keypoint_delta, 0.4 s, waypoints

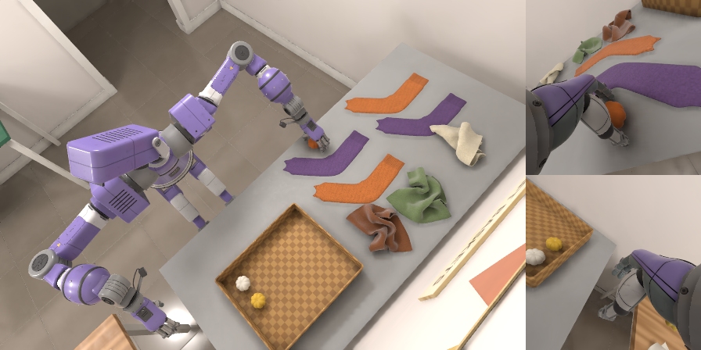R -540 1099 30, 0 100 0, 69 0 -72, 75, tips 16 2 124, 22 91 125, 4 92 125, -12 92 122. L -16 1291 748, 0 100 0, -77 0 64, 83, tips 15 2 125, 21 -96 126, 4 -96 126, -13 -96 122. Base. Camera 1311, -17 89 42, 98 19 0

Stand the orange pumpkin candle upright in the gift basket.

R500500500497500503503500497t500500500i500500500m500500500r500500500 L500500500515500488485500513t500490500i500511500m500511500r500511500 B500500500
